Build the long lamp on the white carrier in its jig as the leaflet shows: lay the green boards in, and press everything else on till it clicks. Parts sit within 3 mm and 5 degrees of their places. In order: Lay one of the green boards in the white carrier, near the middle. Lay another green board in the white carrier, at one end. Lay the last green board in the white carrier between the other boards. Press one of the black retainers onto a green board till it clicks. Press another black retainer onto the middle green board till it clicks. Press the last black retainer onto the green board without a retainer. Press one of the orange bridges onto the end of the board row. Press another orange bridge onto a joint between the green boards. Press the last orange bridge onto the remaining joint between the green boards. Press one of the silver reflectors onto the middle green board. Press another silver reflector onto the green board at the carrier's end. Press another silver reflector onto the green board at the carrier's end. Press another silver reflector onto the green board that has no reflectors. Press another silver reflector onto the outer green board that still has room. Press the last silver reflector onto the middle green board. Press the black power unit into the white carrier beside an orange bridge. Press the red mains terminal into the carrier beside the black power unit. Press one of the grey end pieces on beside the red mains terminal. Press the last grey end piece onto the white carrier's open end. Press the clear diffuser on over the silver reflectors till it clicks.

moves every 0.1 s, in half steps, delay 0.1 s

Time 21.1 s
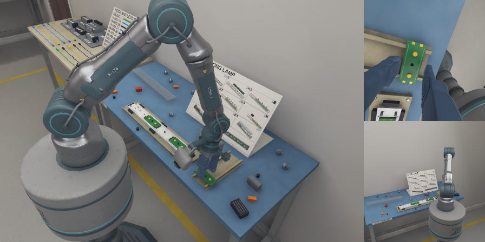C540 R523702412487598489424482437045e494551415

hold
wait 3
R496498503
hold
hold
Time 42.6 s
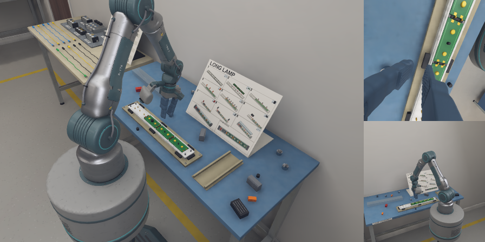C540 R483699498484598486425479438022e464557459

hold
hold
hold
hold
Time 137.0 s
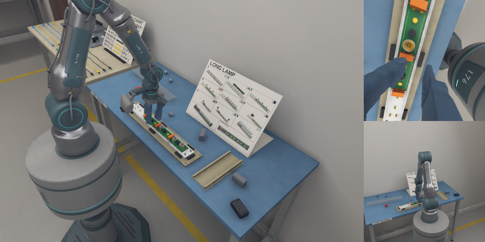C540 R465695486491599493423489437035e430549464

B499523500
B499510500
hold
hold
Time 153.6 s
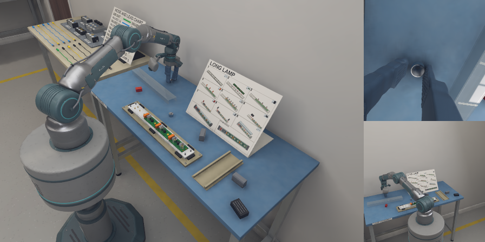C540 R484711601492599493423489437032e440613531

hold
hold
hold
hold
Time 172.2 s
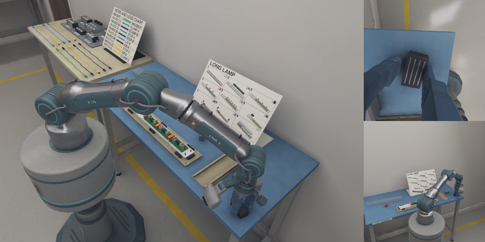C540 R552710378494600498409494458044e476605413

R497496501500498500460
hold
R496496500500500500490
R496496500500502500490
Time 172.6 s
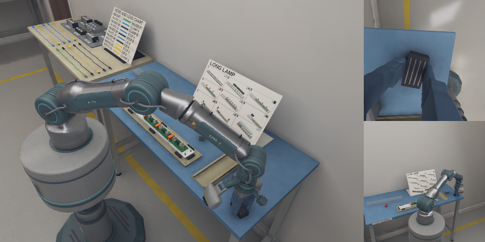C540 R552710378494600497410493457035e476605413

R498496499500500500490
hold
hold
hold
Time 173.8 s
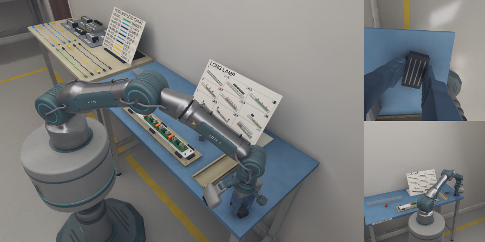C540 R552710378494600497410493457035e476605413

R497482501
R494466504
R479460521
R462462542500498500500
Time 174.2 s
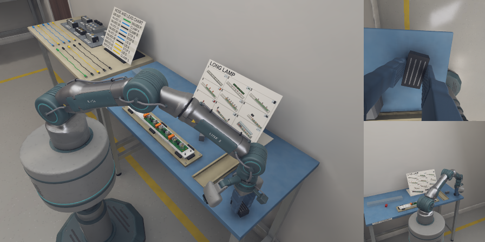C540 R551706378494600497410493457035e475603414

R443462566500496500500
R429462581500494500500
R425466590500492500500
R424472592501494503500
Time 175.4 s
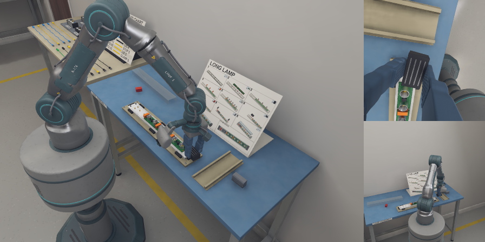C540 R509693433495600496416493446035e447560443

R430496597502494501500
R429496599502494501500
R428496598502492501500
R428496598502492501500
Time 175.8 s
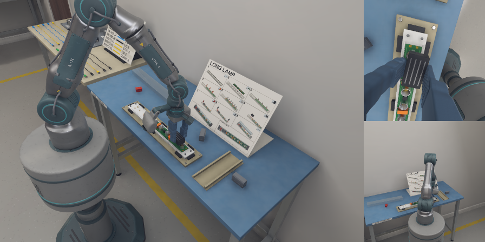C540 R494693455495600495418493443035e438554453

R429496599502494501500
R429496599501494503500
R429498599502494501500
R428498598504496502500
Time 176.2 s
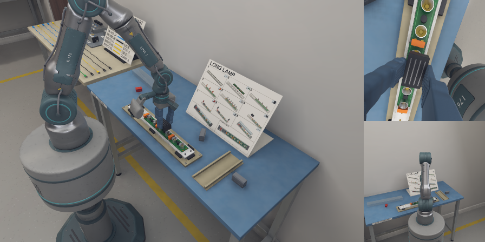C540 R478693476495600494422493438035e429551463

R426500597504498502500
R426500597
R422504596
R423508589
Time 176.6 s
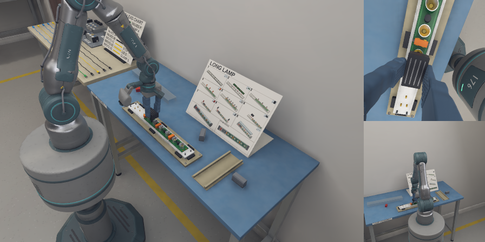C540 R463693497496600495423493437035e422549471

R439518570
R458524549
R479516525
R494504508502500501500
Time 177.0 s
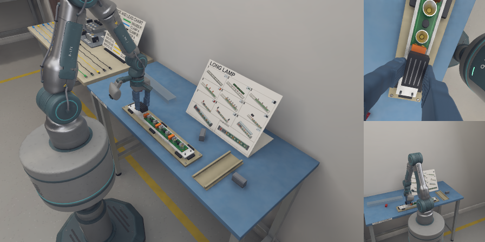C540 R449697512495600495423493437035e418551480

hold
hold
hold
hold
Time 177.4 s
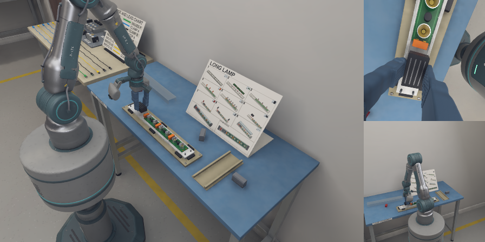C540 R449698513495600496423493437035e419551481

R501498498
R501500498
hold
hold
hold
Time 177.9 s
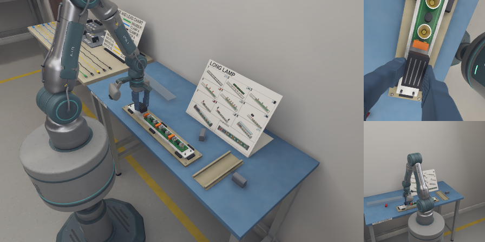C540 R449698513495600496423493437035e419551482

R501508498
R504520497500498500500
R503524499
R498520499
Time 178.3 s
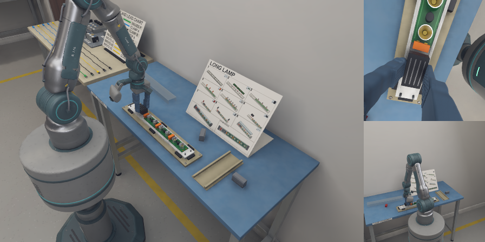C540 R450701513495600496423493436035e421553483

R496516498
R496516498
R496514498
hold
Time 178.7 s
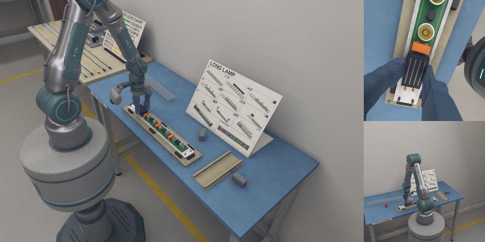C540 R450704513495600497423494436035e423554485

R496502498
R498492499
R498490499
R498490499
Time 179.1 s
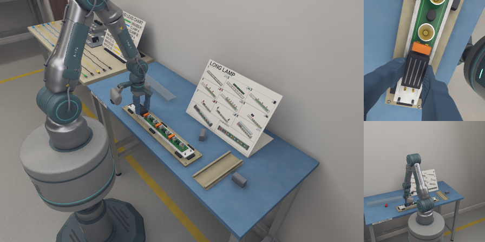C540 R450704513494600496423493436035e423554485

hold
hold
R498496499
R498500499500500500511
hold
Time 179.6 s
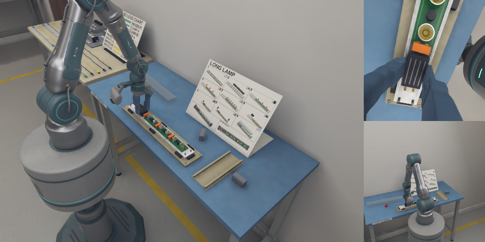C540 R450704513494600496423493436035e423554485

hold
hold
R501498498
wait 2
R497496496
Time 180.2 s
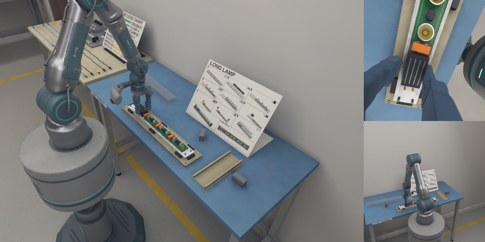C540 R450704513494600496423493436046e423554485

R495492496
R495478496
R495466502
R492464525500504500500
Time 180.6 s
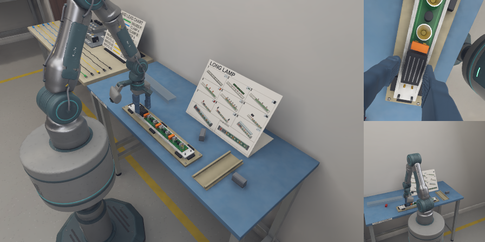C540 R449701513494600496423493436046e422553484

R487472554500510500500
R482482587500514500500
R476492608500518500500
R472498616500520500500
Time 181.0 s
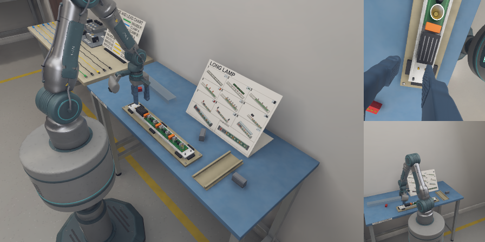C540 R446696527494600496418493443046e417552486

R472502617500520500500
R474506617503520499500
R474510617503520499500
R474514617502520501500
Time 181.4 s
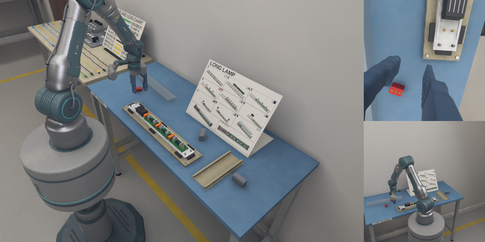C540 R440697553494600497410493456046e415559499

R476520613502520501500
R482530587502518501500
R487534554503512499500
R495520524504506500500
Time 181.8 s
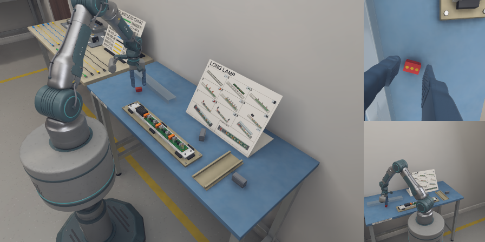C540 R436703575493600496405493469046e414569514

hold
R502498496
hold
R501498498500500500500
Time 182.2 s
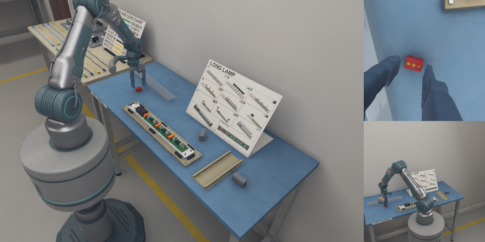C540 R435704577493600498405493470046e415571516

hold
R499506497
R498524495
R500530496500502500500
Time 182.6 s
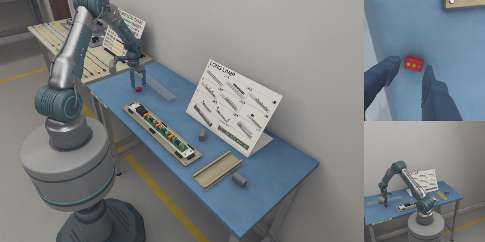C540 R435706577493600498405493470046e415572517

R504518500
R504506500
R504500497
hold
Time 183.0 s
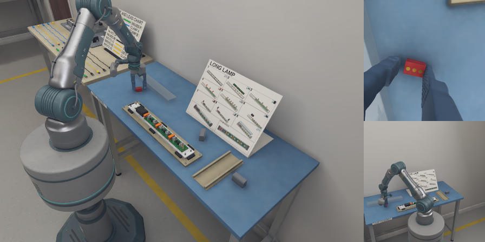C540 R436710577493600498405493471046e416575519

hold
R499498497500500500460
R499498497500500500460
R499496497500500500460
R499496497
R499498497500500500465
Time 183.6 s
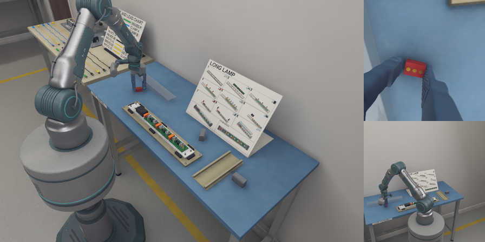C540 R436710577493600498405493471035e416575519

hold
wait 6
R500496496
hold
hold
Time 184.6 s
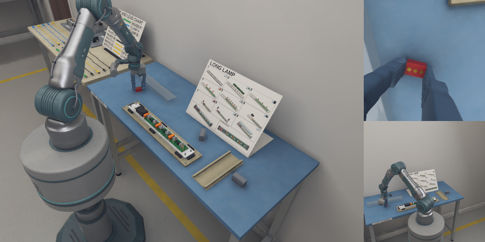C540 R436710577493600498405493471035e416575519

hold
R499482497
R501466494
R502460477502496501500
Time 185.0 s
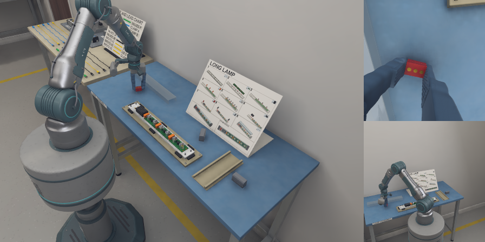C540 R436708577493600498405493471035e416574518

R503462457500490500500
R506466429500486500500
R508468410500482500500
R509472400500480500500
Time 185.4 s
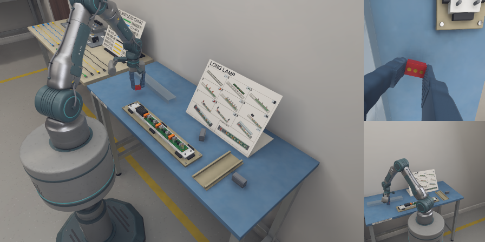C540 R437701565494600498407493463035e415566510

R509476400498480499500
R509480400497480501500
R509482400497478501500
R508484397498478499500
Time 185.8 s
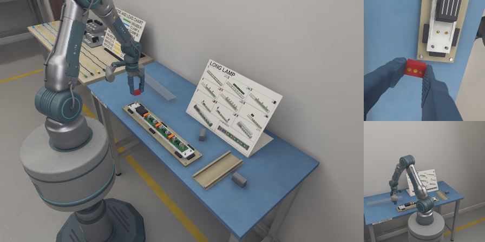C540 R439696544494600497414493449035e414557497

R508492402498480499500
R506506423497484501500
R505518449497488501500
R501516476498494499500
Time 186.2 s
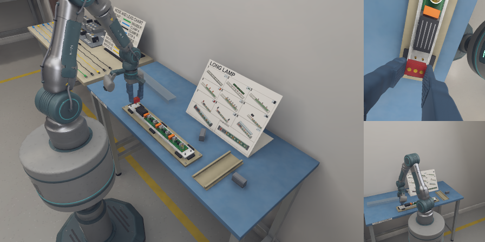C540 R441696526494600496422493438035e414552486

hold
R499498497
hold
R501500498
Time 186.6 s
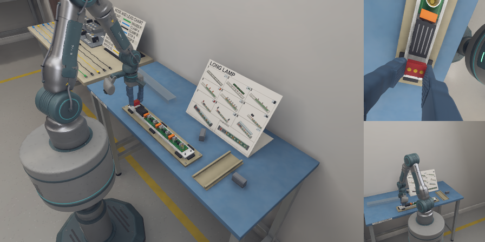C540 R441698524495600495423493437035e415552487

R499512502
R497524501
R497526501
R498522499
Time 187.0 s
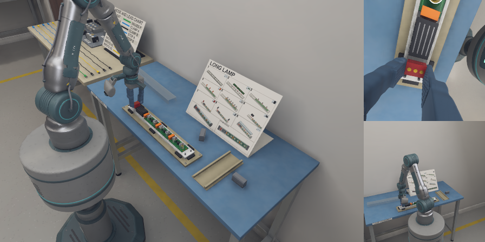C540 R441702524495600495423493437035e417554489

R497520496
R497520496
R497518496
hold
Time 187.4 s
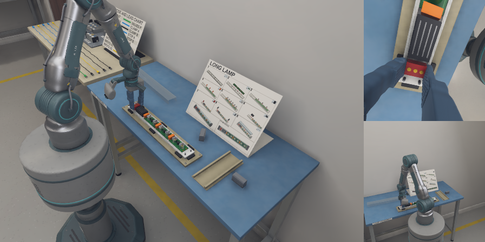C540 R441704524496600496423494437035e418555492

R497504496
R499492497
R499490497
R499490497
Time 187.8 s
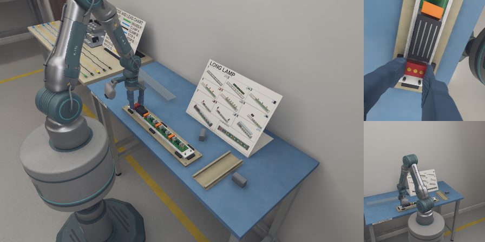C540 R441704524495600495423493437035e418555491

hold
hold
hold
R499498497
R500500496500500500512
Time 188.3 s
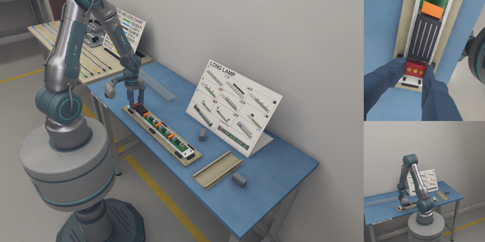C540 R441704524495600496423493436035e418555491

hold
hold
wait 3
R497496496
R495492496
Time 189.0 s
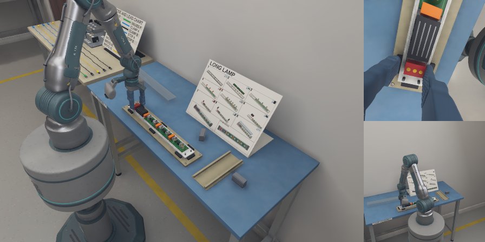C540 R441704524495600496423493436047e418555491

R495480496
R501466494500500500518
R521466484500496500500
R546472469501490498500
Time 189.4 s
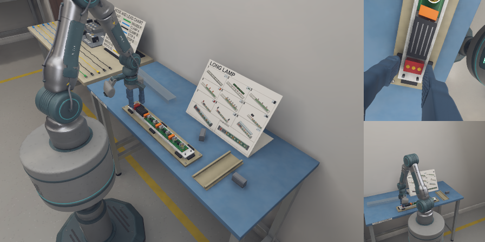C540 R440700523495600496423493436047e416553488

R572480453501484498500
R591484442501480498500
R600488436501478498500
R600492436501478498500
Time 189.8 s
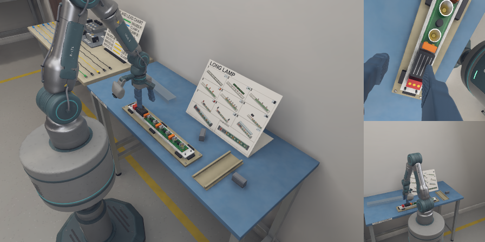C540 R455695514496600496431494428065e420551480

R600494436501478498500
R600496437502478496500
R600498437500478496500
R598500436500478496500
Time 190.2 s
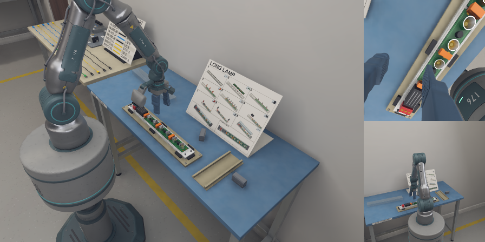C540 R477694500497600498444496417065e430553473

R600500437502478496500
R600500436502478496500
R600502437499478497500
R600506437499478497500
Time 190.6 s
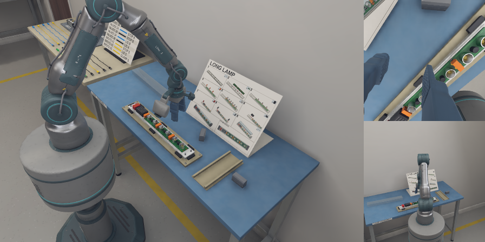C540 R499694486498600499458498409065e441558467

R599510439502478496500
R593514441502478496500
R574522454502482496500
R551528469501488498500
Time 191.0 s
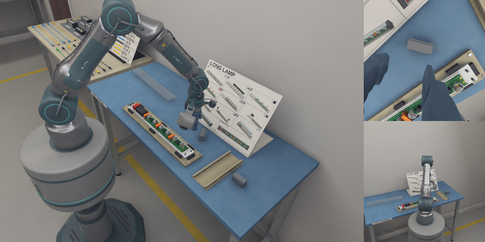C540 R521697473499600500474500403065e454566461

R525518485499494497500
hold
hold
hold
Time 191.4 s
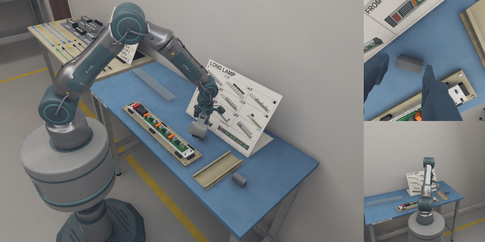C540 R528701469500600500480500402065e459571459

hold
hold
R496498503
R496498505
hold
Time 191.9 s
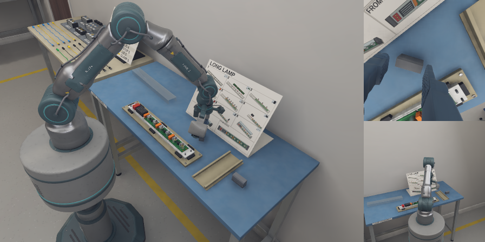C540 R528701469500600500480500402065e459571459

hold
hold
R496502500500502500500
R494510499500504500500
R494522499
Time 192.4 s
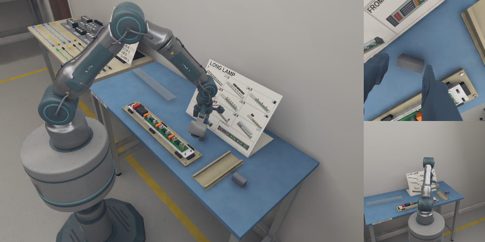C540 R527701469500600500479500402065e459571459

R496528500
R498524504
R499512506
R497502505
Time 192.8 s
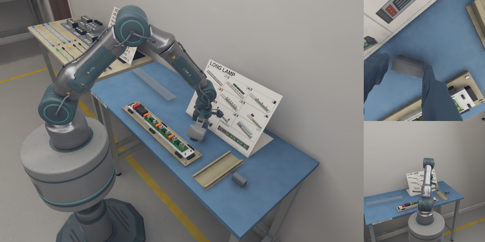C540 R527707469500600500478500402065e462573460

hold
hold
R498496499500500500460
R498496499500500500460
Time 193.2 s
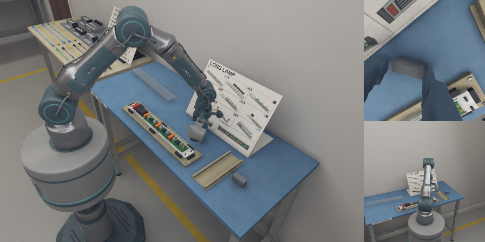C540 R527708470500600500478500402065e462574460

R497498501500500500460
R497498501500500500490
R497498501500500500490
R498498499500500500490
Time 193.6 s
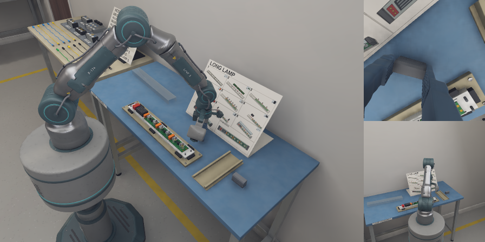C540 R527708470500600500478500402055e462574460

hold
hold
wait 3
R497482501
R494468504
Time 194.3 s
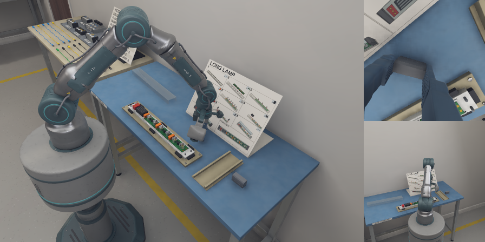C540 R527708470500600500478500402054e462574460

R473464514
R451470527
R428476543
R412480553500500500500
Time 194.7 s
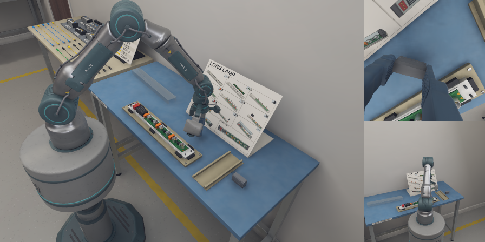C540 R522702473500600500478500402054e457568461

R403482557
R403482557
R403482557
R402480559501502503500
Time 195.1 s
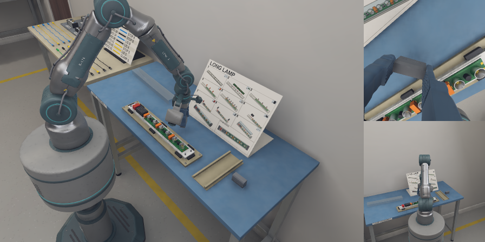C540 R503698485501600500478500402054e444560467

R404478560501518503500
R404476560500536500500
R406478561500556500500
R406480561502568501500
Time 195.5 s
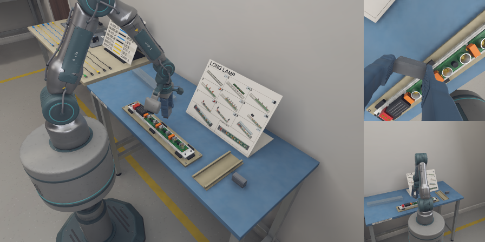C540 R482694498501600499465500406054e431553472

R404484560501566503500
R404488560501554503500
R404494560501532503500
R402498559
